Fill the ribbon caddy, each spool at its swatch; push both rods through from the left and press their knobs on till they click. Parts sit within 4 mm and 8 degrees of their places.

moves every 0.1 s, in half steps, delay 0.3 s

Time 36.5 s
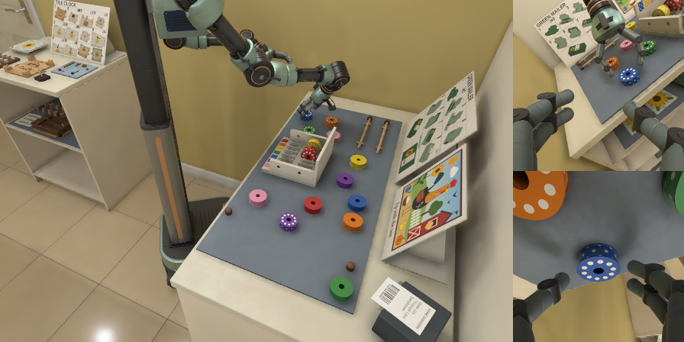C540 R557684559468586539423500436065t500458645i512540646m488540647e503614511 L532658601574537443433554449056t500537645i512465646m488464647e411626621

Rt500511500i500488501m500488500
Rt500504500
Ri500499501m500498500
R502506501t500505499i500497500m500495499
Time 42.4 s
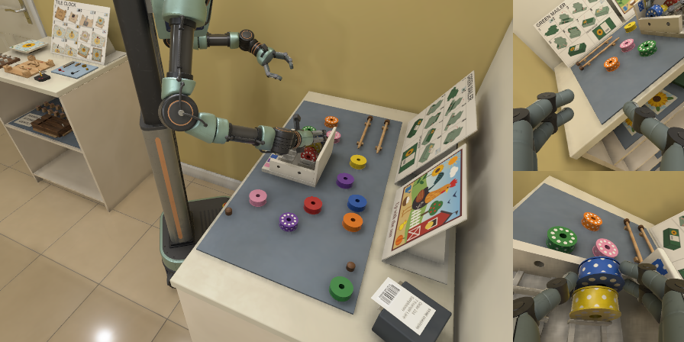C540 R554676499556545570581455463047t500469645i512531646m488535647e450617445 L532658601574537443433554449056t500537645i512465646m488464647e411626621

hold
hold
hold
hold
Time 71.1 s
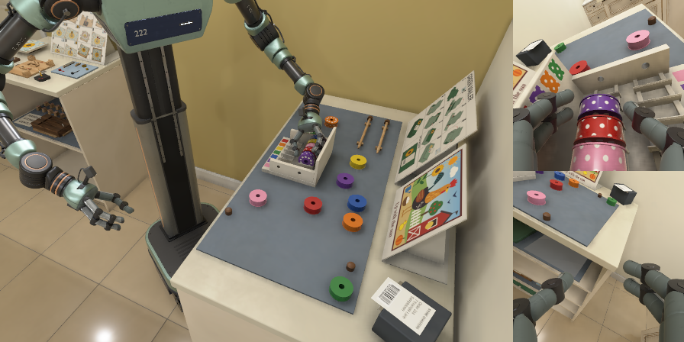C540 R416663394586547480499463407056t500463645i512536646m488537647e318597456 L545673480483543411418544537056t500537646i512465646m488463647e509611585

L506468528539516505500
L509476539546520505500t500501500i500499500
L513484548551520501500
L515490552552518499500t500502500i500498500m500499500
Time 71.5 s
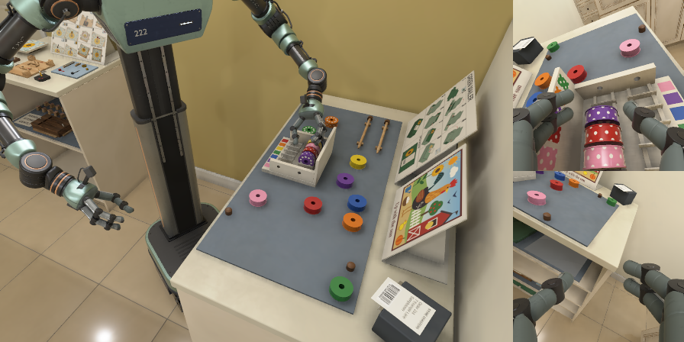C540 R416663394586547480499463407056t500463645i512536646m488537647e318597456 L544665482477554419419536547056t500537646i512465646m488463647e516602590

L517494556553518495500i500498500
L520496559553518491500t500503500i500497500m500497500
L523498561552516485500
L525502565552514481500t500503500i500497500m500497500
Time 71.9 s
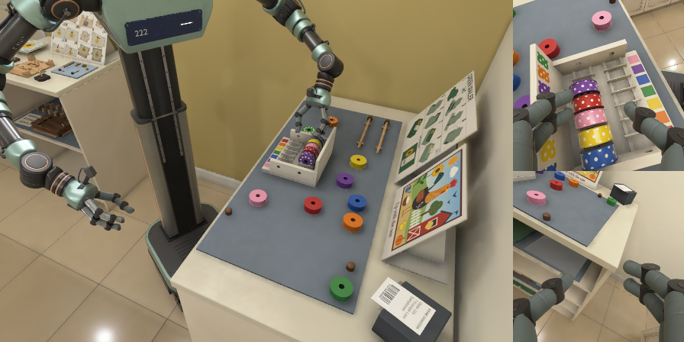C540 R416663394586547480499463407056t500463645i512536646m488537647e318597456 L547663495467582452428512569058t500538646i512463646m488463647e530590589

L528504569551510475500
L529506570548506471500
L533508575546500467500
L536510579541494464500
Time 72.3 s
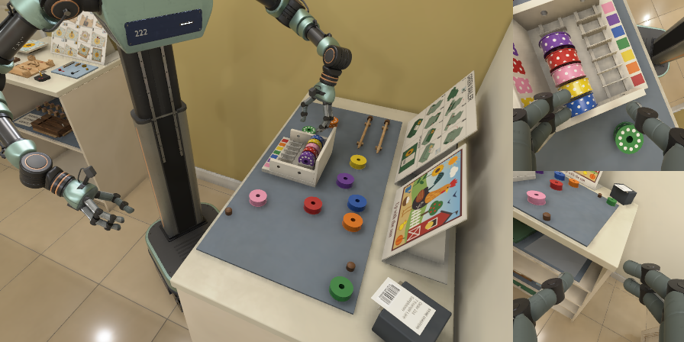C540 R416663394586547480499463407056t500463645i512536646m488537647e318597456 L553664509477597488436494576064t500541646i512461646m488460647e531593585

L542514585539488460500
L548518586535482458500
L553522585532478461500
L555526581527476465500
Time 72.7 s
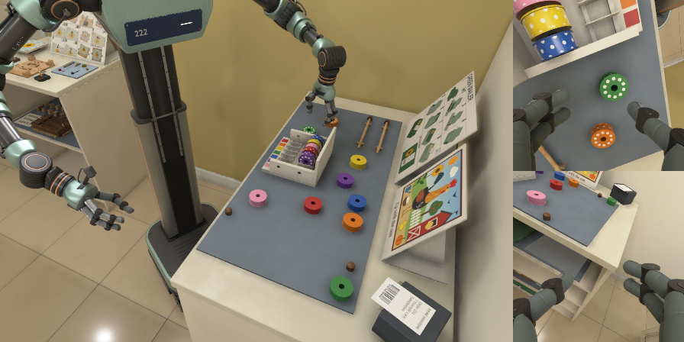C540 R416663394586547480499463407056t500463645i512536646m488537647e318597456 L562666525502598518430488571065t500542646i512460646m488460647e529594586

L551532569521476470500
L542534554514480478500
L527532533510486485500
L514528518506490490500
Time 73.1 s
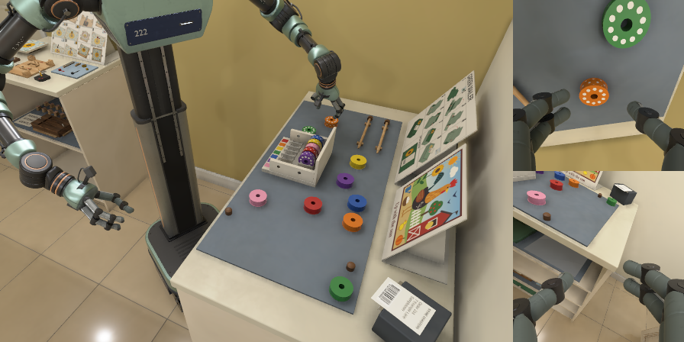C540 R416663394586547480499463407056t500463645i512536646m488537647e318597456 L574671542521590538418495556065t500542646i512460646m488460647e525598587

L504518505
hold
L499500502499500497500
L499498502
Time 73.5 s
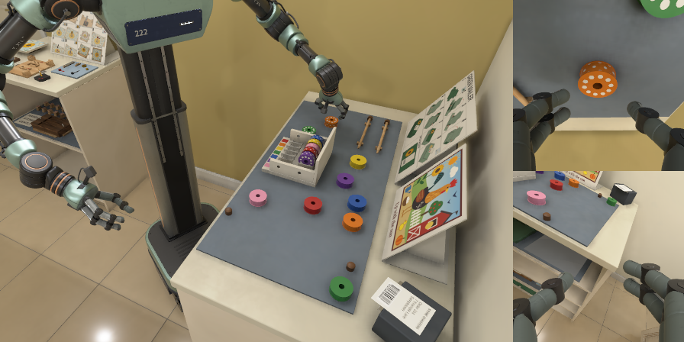C540 R416663394586547480499463407056t500463645i512536646m488537647e318597456 L578677547524586544413499549065t500542646i512460646m488460647e521604583

hold
L499502502
L500518500
L498534499500502500500
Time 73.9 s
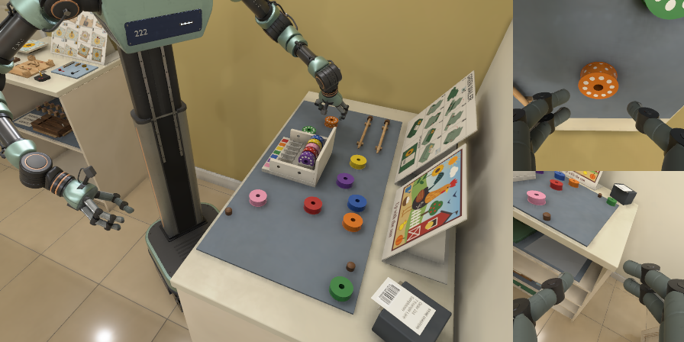C540 R416663394586547480499463407056t500463645i512536646m488537647e318597456 L578677547525586544413500549065t500542646i512460646m488460647e521604584

L498540499
L500536500t500499500i500501500m500501500
L500530500t500496500i500503500m500503500
L497522501t500497500
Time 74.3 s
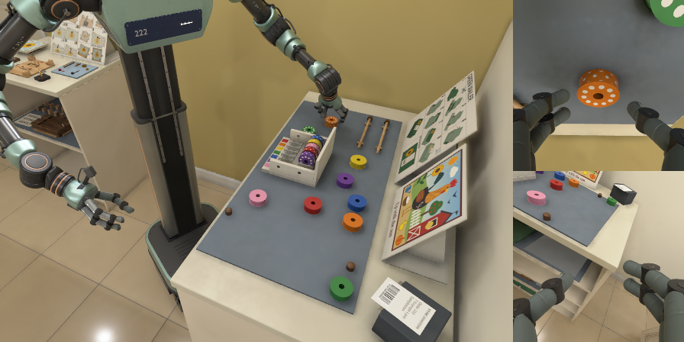C540 R416663394586547480499463407056t500463645i512536646m488537647e318597456 L578682546525586544413500550065t500542646i512460646m488460647e519607582

L497510501t500489500i500511500m500511500
L499504502t500498500i500501500m500501500
Lt500495499i500504500m500503499
Lt500492498i500507499m500506498
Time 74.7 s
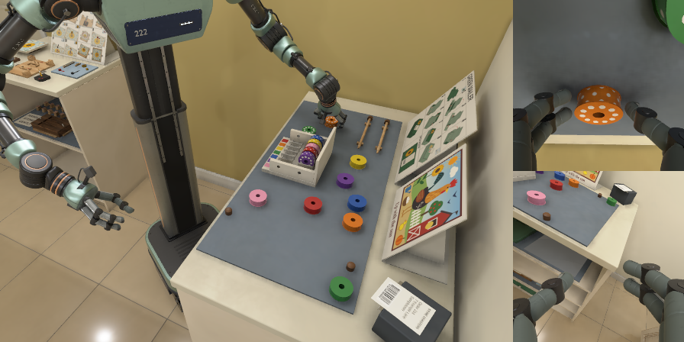C540 R416663394586547480499463407056t500463645i512536646m488537647e318597456 L578687546526586544413500550057t500537646i512463646m488464647e515612578

Lt500488497i500510499m500510498
L496500502t500490498i500510499
L495484504501502503500t500490499m500511499
L496462500498504503500m500513498
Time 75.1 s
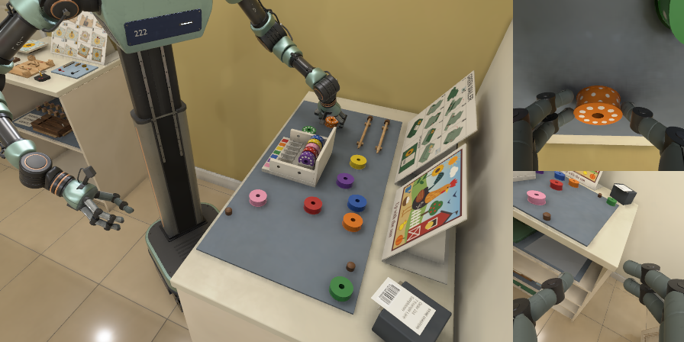C540 R416663394586547480499463407056t500463645i512536646m488537647e318597456 L579688546526586544413501550049t500532645i512467646m488465646e515612578

L489442484494508506500t500489498i500504500
L479432466490514508500
L468434445486520510500
L460438428482524514500
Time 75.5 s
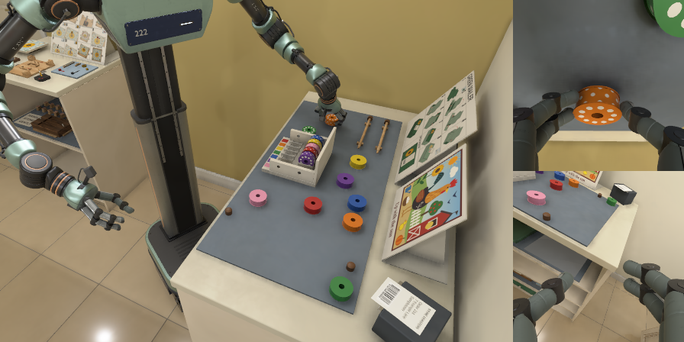C540 R416663394586547480499463407056t500463645i512536646m488537647e318597456 L578681545525587541415500553047t500532645i512471646m488466646e518607582

L456448419478524520500
L457456414475524522500
L458464413469522523500
L457470410463522526500
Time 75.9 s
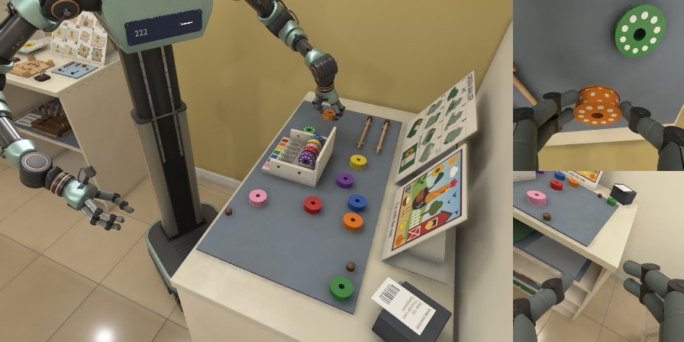C540 R416663394586547480499463407056t500463645i512536646m488537647e318597456 L570669530522594527425499566047t500532645i512471646m488466646e524600586

L460476414458518530500
L460480416453512530500
L463484420452506529500
L464488428450502528500
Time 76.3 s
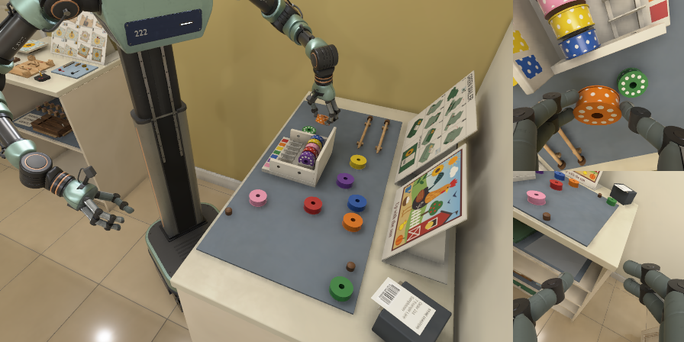C540 R416663394586547480499463407056t500463645i512536646m488537647e318597456 L562663514509600504435503576047t500532645i512471646m488466646e527597585

L465492431448498527500
L466494437447492524500
L469498440445488520500
L471500444444488517500
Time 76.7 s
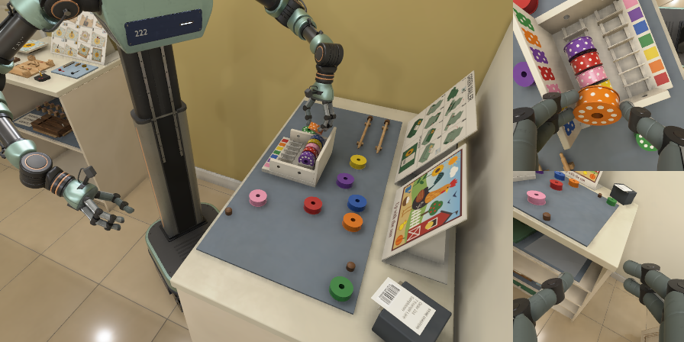C540 R416663394586547480499463407056t500463645i512536646m488537647e318597456 L553660497488595471436515575047t500532645i512471646m488466646e531592586

L470502446447486514500
L471506449449484511500
L476510459455484508500
L481514470462486505500
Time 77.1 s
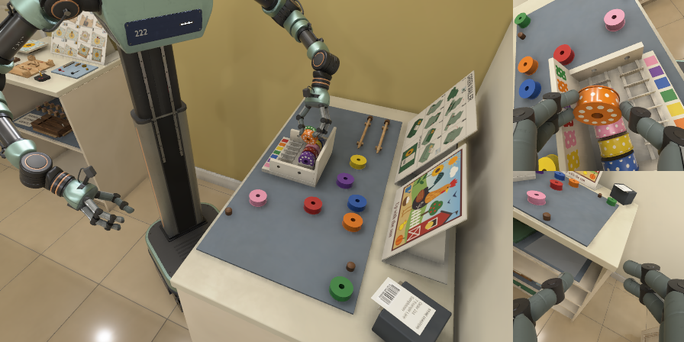C540 R416663394586547480499463407056t500463645i512536646m488537647e318597456 L546659481479571433426534559047t500532645i512471646m488466646e525595589

L488518481470490503500
L495518492480494502500
L499510497490496501500
hold
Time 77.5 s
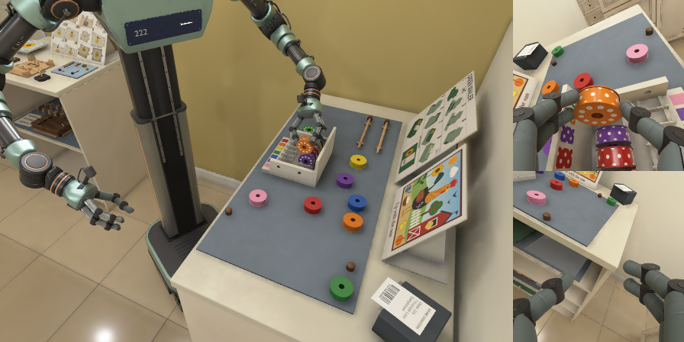C540 R416663394586547480499463407056t500463645i512536646m488537647e318597456 L542662474484549414420544540047t500532645i512471646m488466646e513606588

L499498502
hold
L499502502
L499520502497502501500
L501540503496502502500
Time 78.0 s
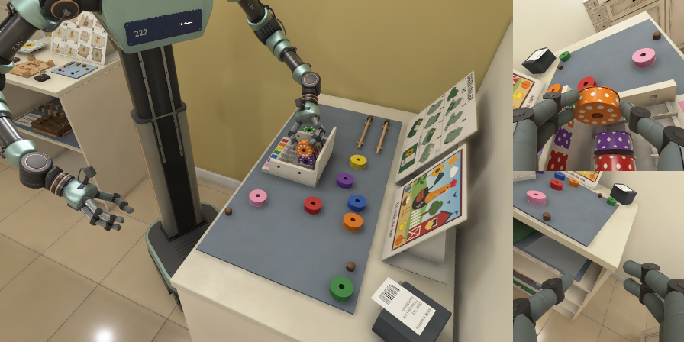C540 R416663394586547480499463407056t500463645i512536646m488537647e318597456 L542663473486545412419546537047t500532645i512471646m488466646e511608587

L502548501
L502544501499502502500
L503538499
L502532501
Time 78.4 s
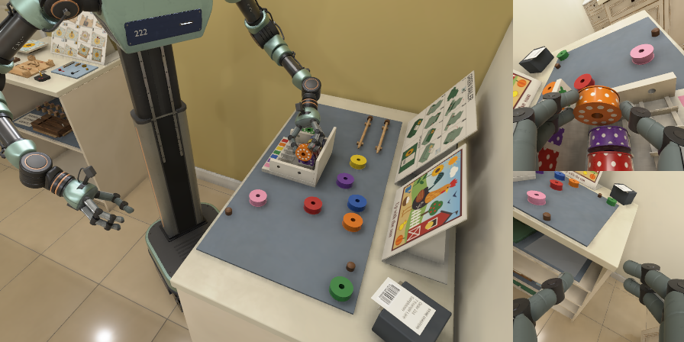C540 R416663394586547480499463407056t500463645i512536646m488537647e318597456 L542669474484544411419545537047t500532645i512471646m488466646e508611585

L500526500
L499522502
L502512501
hold
